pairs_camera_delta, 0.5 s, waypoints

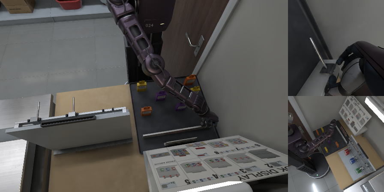R 343 158 877, 5 84 54, 98 -14 11, 15, tips 14 20 90, 14 59 91, 5 36 62, -8 33 56, -18 33 50. Base. Camera 1768, 4 -46 -89

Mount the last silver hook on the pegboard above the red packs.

position x=-1 y=+1 z=+1 rotation rx=-0.1 ry=-0.2 rz=+0.1 grip=-4 thumb thumb_x=+0 thumb_y=+2 thumb_z=-1 index index_x=+0 index_y=-5 index_z=-1 middle middle_x=+0 middle_y=+0 middle_z=+0 ring ring_x=+0 ring_y=+1 ring_z=+0 little little_x=+0 little_y=+0 little_z=-1 | base forward=+0 left=+0 turn_left=+0.0
